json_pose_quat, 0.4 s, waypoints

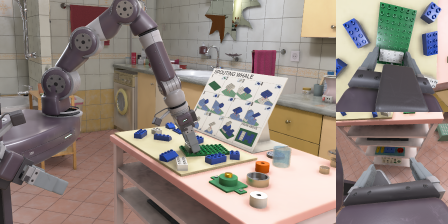R 274 -212 93, 42 70 -58, 87 -49 5, 94. L 482 315 37, 34 18 -92, 45 -89 0, 72. Base. Camera 692 -799 391, -25 94 -21, 96 26 2
{"right": {"position": [0.274, -0.212, 0.093], "rotation": [0.214, -0.762, -0.458, -0.405], "gripper": 0.094}, "left": {"position": [0.482, 0.315, 0.037], "rotation": [0.048, -0.954, -0.226, -0.191], "gripper": 0.072}, "base": [0.000, 0.000, 0.000]}

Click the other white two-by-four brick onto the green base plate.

{"left": {"position": [0.484, 0.316, 0.053], "rotation": [0.050, -0.955, -0.223, -0.189]}}
